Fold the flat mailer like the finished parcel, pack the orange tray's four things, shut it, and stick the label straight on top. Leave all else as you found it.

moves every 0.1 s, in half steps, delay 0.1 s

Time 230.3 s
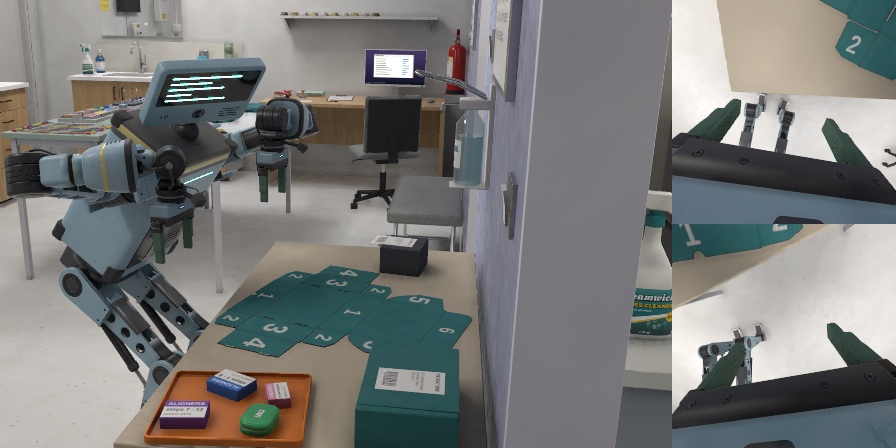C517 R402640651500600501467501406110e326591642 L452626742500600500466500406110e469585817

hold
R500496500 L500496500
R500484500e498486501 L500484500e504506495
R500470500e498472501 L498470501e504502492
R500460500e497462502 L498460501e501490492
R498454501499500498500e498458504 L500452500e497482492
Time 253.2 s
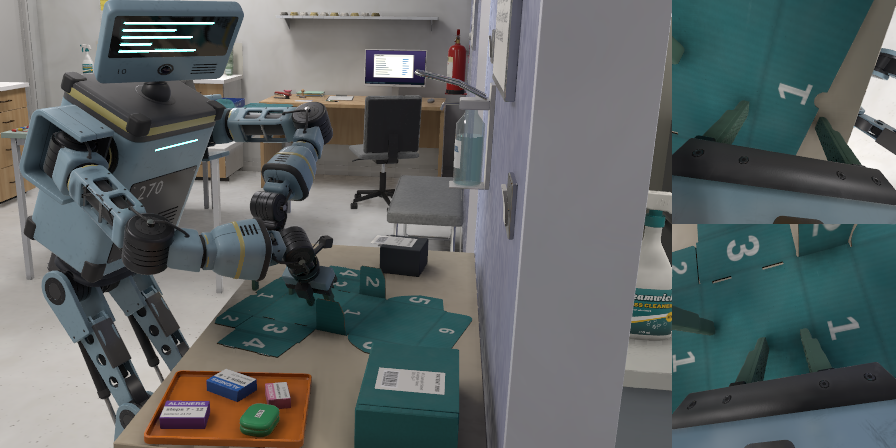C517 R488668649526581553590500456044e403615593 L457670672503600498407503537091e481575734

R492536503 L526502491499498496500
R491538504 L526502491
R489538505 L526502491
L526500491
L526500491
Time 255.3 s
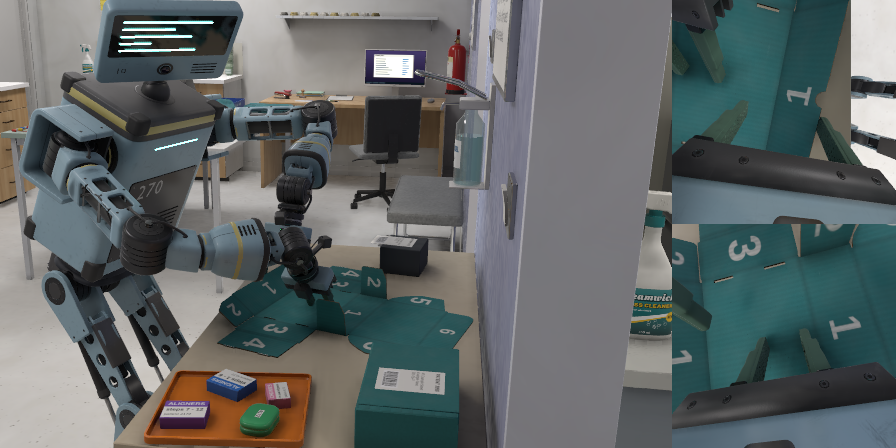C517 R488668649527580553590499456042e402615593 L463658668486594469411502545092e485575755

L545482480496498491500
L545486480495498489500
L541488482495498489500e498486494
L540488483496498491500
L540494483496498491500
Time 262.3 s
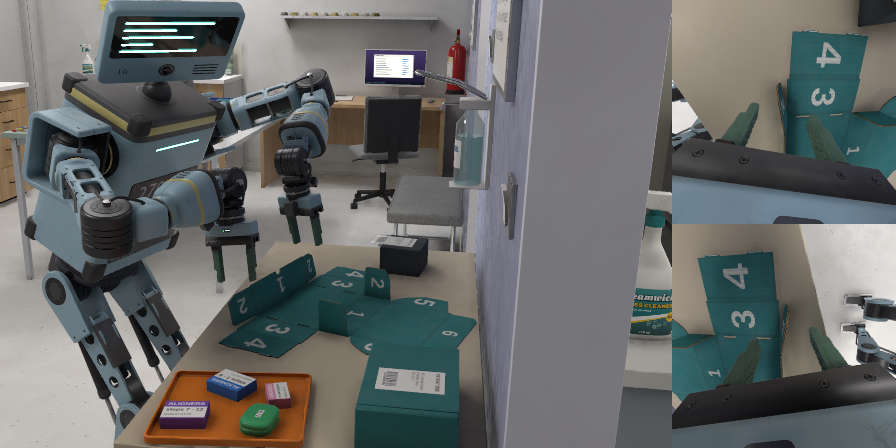C517 R441650629510598485404513526066e387603577 L478649698518598500576487437066e483560764

R505550494e491522502 L510550500e514558505
R502530496 L506530501500502500500e507538502
Le502514503
L500500500
hold
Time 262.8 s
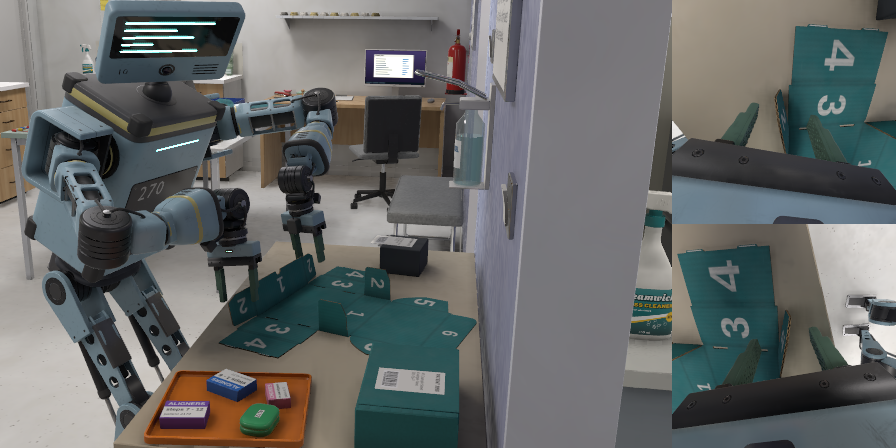C517 R442658628510598485404513526066e386606577 L479658698517598500576487436066e484568765

R502500499500500500460 L502500499500500500460
R506500495500500500460 L506500498500500500460
R512500493500500500460 L511500495500500500460
R515500494500500500460 L514500492500500500460
R514500492500500500465 L516500491500500500464
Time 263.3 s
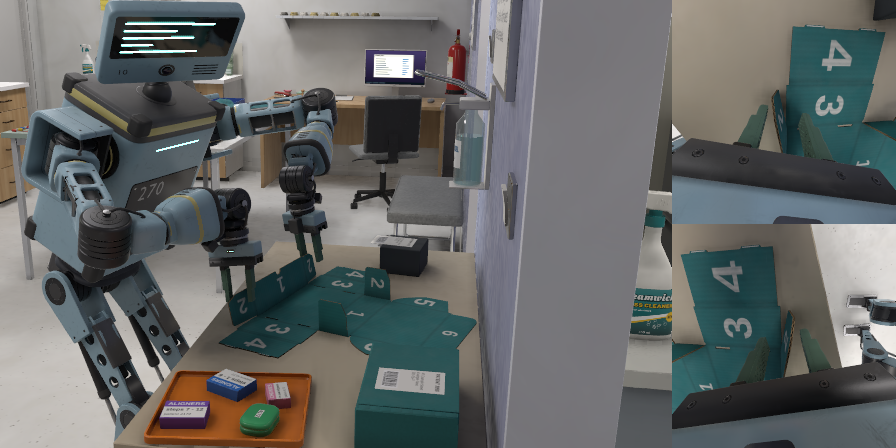C517 R444658627510598485405514526028e387606577 L481658697518598500576487436028e484569765

R514500492 L514500492
R512500493 L512502493
L509506498
hold
hold
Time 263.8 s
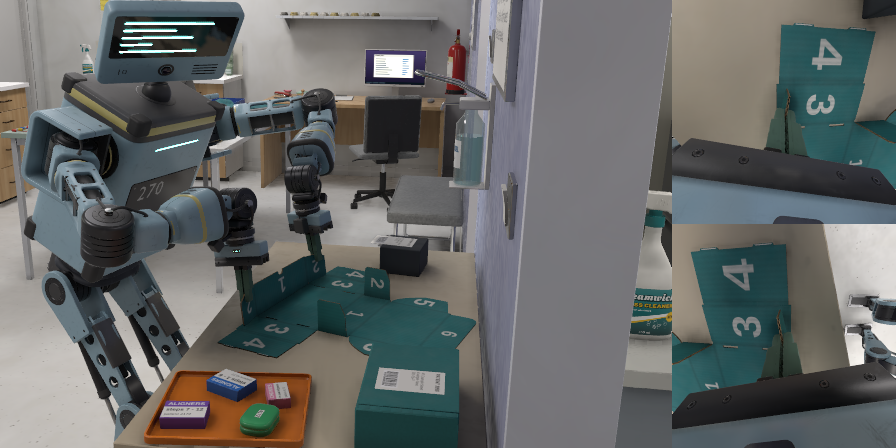C517 R446657626510599486404513526002e388605578 L484657696517598500576486436002e484569764

R516504495494468502500 L511504492506530498500e499492488
R528502494490436503500 L520504480509562496500e499490481
R533500498490426503500 L519502476509574496500e499494481
R532502504488424504500 L514504475512576496500e500496483
R530502508488424504500 L510504473511576495500e499496478
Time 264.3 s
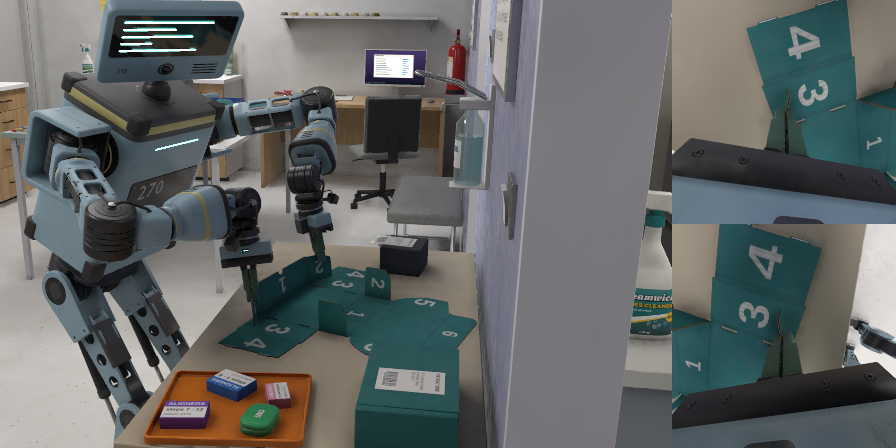C517 R452657625513598486402511481002e390601578 L487656691520598497541489409002e484567761

R528502512488424504500 L506504471511576495500e499498478
R527502517488424504500 L502504472511576495500e499500478
R525502521488426504500 L497506472511576495500e498496477
R522502523490426503500 L493506473511576495500
R520504527490424503500 L489506475511576495500
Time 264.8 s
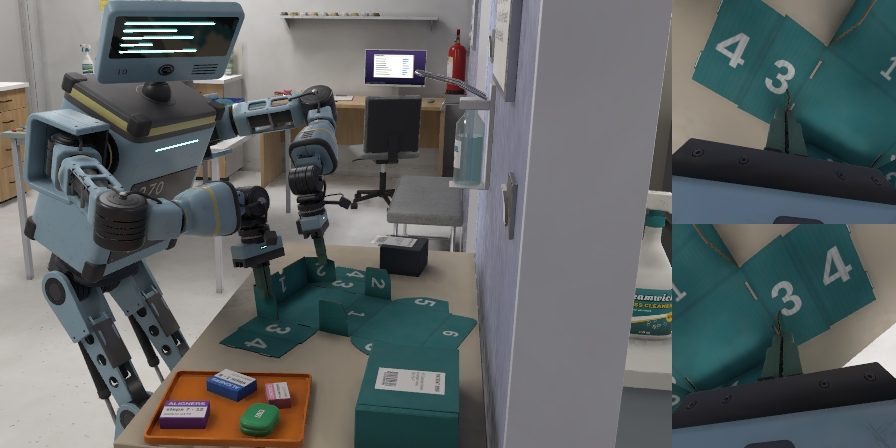C517 R458656629518598489439502421002e395598580 L488656683520597490470497405002e484566756

R517504530490424503500e517484510 L483508477512576496500
R511504532490426503500 L480508480512576496500
R505504531490426503500 L477508482511576495500e496496478
R501506532490424503500 L475508486511576495500e497496482
R498506531491424504500 L473510490512576496500e498502484
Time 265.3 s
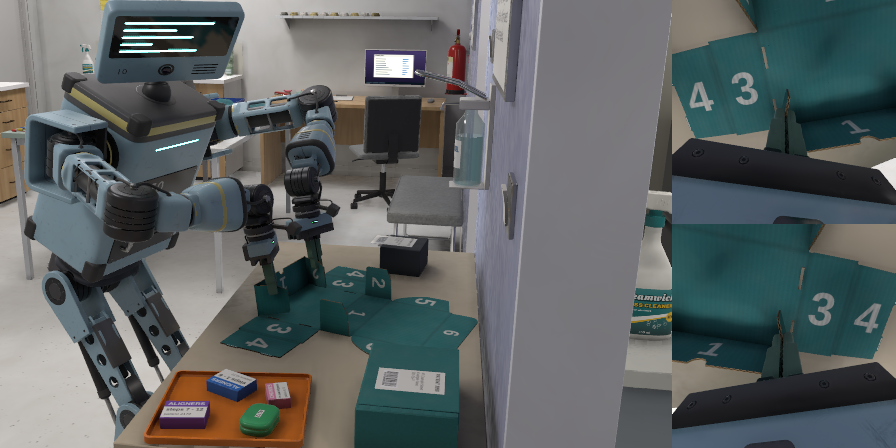C517 R461657637521598495507493400002e399594582 L483656677517597485415507448002e483565752

R494506532489424505500 L472510493512576496500e499500488
R490508530489426505500 L472510498512576496500e498500487
R488508524491436504500 L476510501511564495500e498498487
R499504506498492501500 L497508502504508499500e498500491
R511502485506552498500 L520504503497448502500e500504497
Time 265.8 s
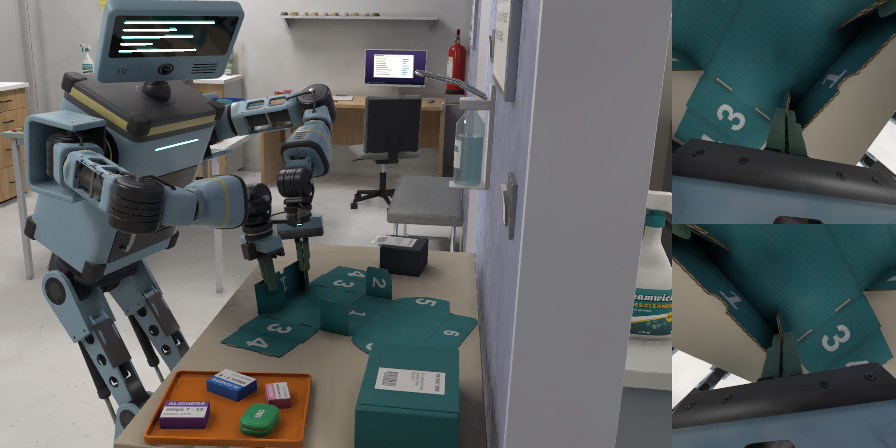C517 R459657643519598500563487424002e401592583 L476657675511598484401512508002e483564750

R513500473509580496500 L530504508494420505500e501504502
R510500470510586493500 L531504512492414506500e502506506
R504502468510586493500 L529504519491414504500e503508510
R501502467510584493500 L525504521491414504500e502502509
R495502466511584495500 L522506526492414506500
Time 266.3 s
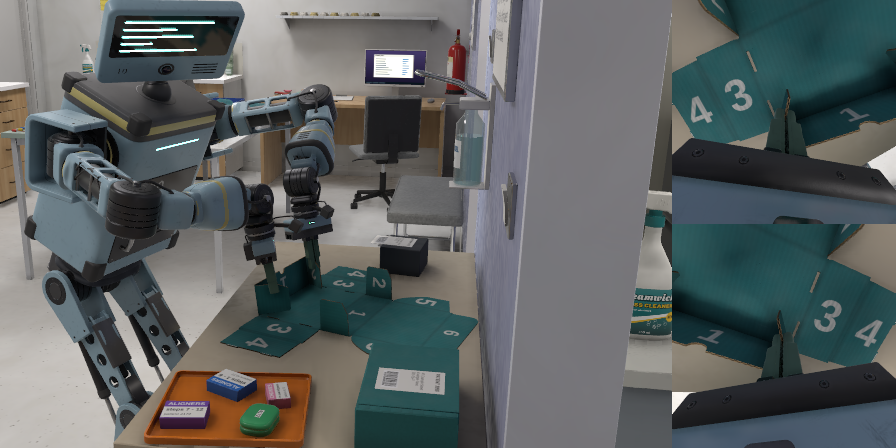C517 R461656636521598493494494400002e398595582 L484656678517597486421505439002e483565753

R492504469510580493500 L517506527492420506500
R493504480505550496500 L507506517495450504500
R498504491
L498506501
hold
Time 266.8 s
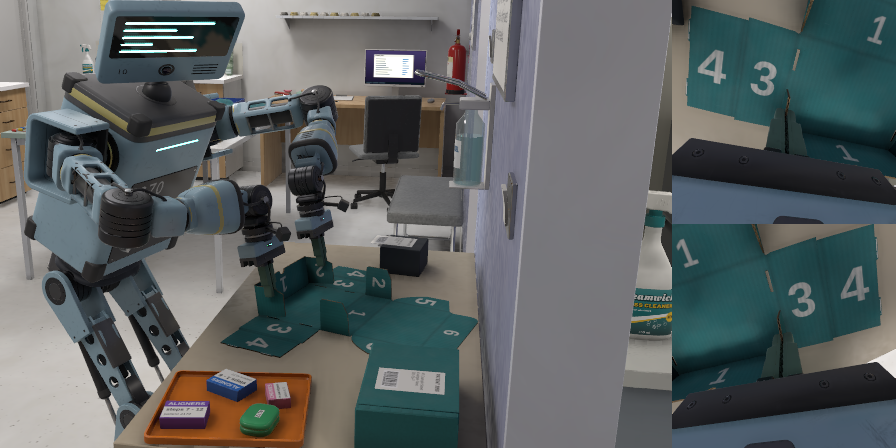C517 R460656631519598490451501413002e396597581 L487656682519598489456499410002e484566756

R499504496499500498500 L497506500502498499500
R495502489 L488506494502496499500
R488502484499496498500 L480504490502494499500
R486500481 L475504486501494502500
R486500481499496498500e481490487 L477504485501494502500
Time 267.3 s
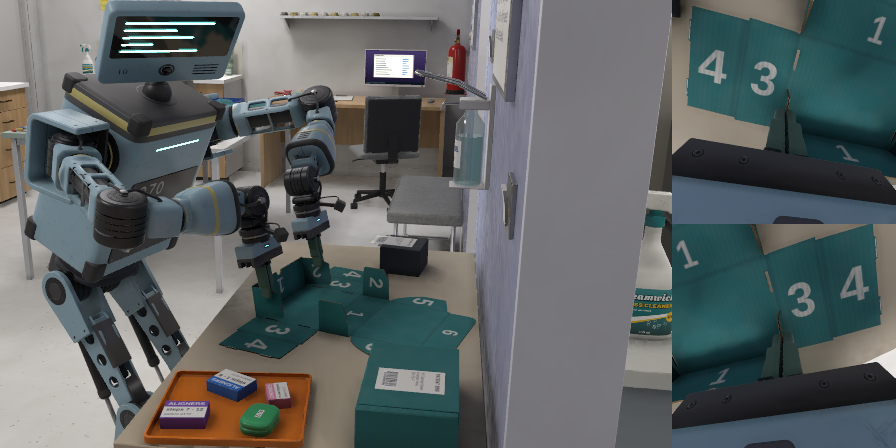C517 R458656628520598490453501412002e393597579 L484656680520597490458499409002e484566753

R487500482499494498500 L478504487503494500500
R488500484 L477504489
R492500489 L485504493501496502500
L493504498
R500500500
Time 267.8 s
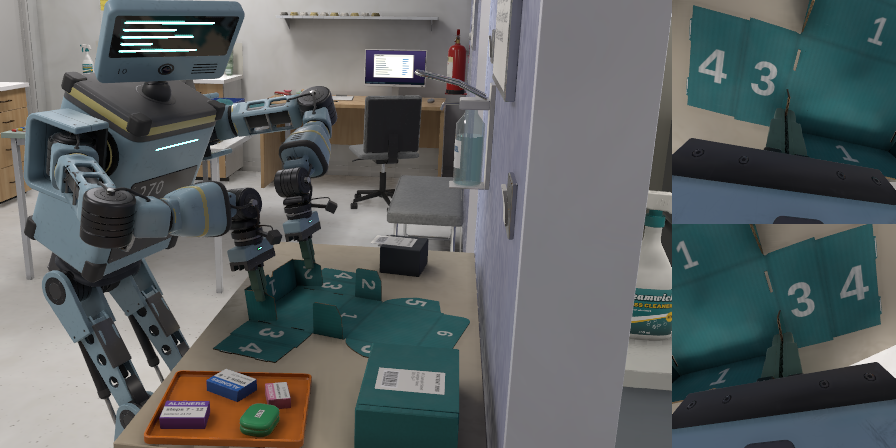C517 R455656625520597491455501411002e389596576 L480656677520597490461499408002e483566749

hold
L500500500500500500500
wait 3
R500500500500500500540 L500500500500500500540
R500500500500500500540 L498502501501500502540
R500500500500500500539 L498502501503498500539
hold
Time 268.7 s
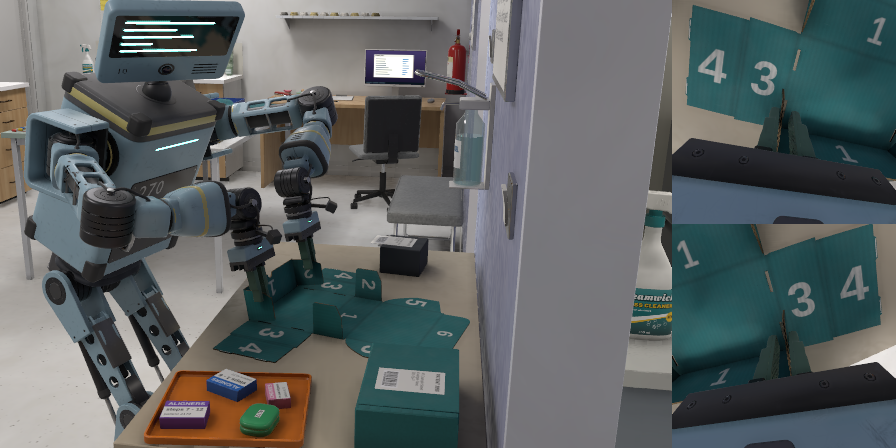C517 R455656625521597491455501411029e389596576 L480656677520597490461499408029e483566749

R500500500
hold
R500498500 L500498503
R496470495501498502500 L501470512500502503500
R491436487504496505500 L507436522500504507500
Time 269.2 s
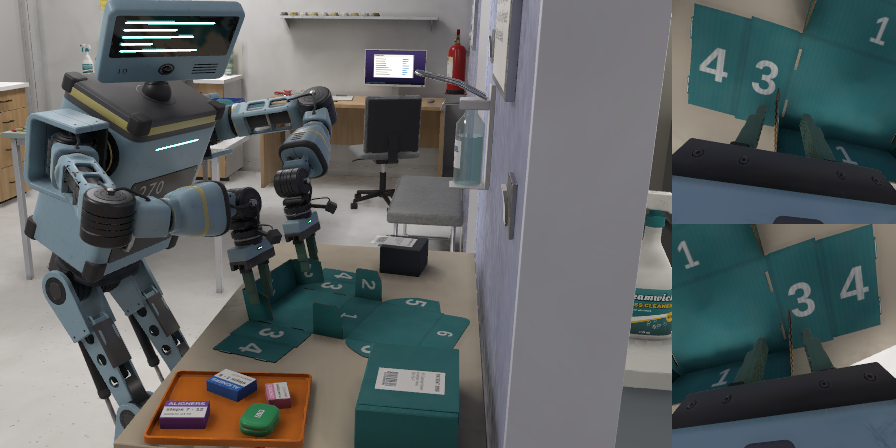C517 R455655625520598491455501411046e388595576 L480655678520598491462500408046e483564751

R489448451511490512500 L532450544502508516500
R491490410519484519500 L561490567503514528500
R492524392520484520500 L576524576501516529500e505532581
R492540394516488518500 L574540577502512523500e502536563
R487558405510492510500 L562560574502508513500
